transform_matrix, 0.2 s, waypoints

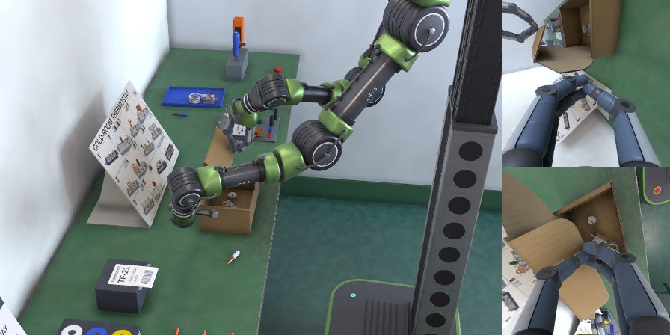R 549 103 1007, 21 1 -98, -95 25 -20, 0, tips 0 -3 144, 12 4 146, -12 3 146. L 617 380 977, 14 -86 -49, 12 51 -85, 0, tips 0 3 144, 12 -5 146, -12 -5 146. Base. Camera 170 1815 2068, 16 -82 -54, -98 -19 0
right matrix: -0.244 -0.947 0.208 0.549 -0.968 0.252 0.013 0.103 -0.065 -0.198 -0.978 1.007; gripper: 0.000; thumb: 0.000 -0.003 0.144; index: 0.012 0.004 0.146; middle: -0.012 0.003 0.146
left matrix: -0.983 0.119 0.143 0.617 -0.063 0.510 -0.858 0.380 -0.175 -0.852 -0.494 0.977; gripper: 0.000; thumb: 0.000 0.003 0.144; index: 0.012 -0.005 0.146; middle: -0.012 -0.005 0.146
base: 0.000 0.000 0.000

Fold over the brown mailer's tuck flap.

right matrix: -0.244 -0.947 0.209 0.515 -0.968 0.252 0.014 0.097 -0.066 -0.198 -0.978 1.004; thumb: 0.000 0.001 0.142; index: 0.012 -0.001 0.144; middle: -0.012 0.000 0.144
left matrix: -0.982 0.119 0.143 0.616 -0.063 0.510 -0.858 0.380 -0.175 -0.852 -0.494 0.977; gripper: 0.001; index: 0.012 -0.003 0.146; middle: -0.012 -0.003 0.146
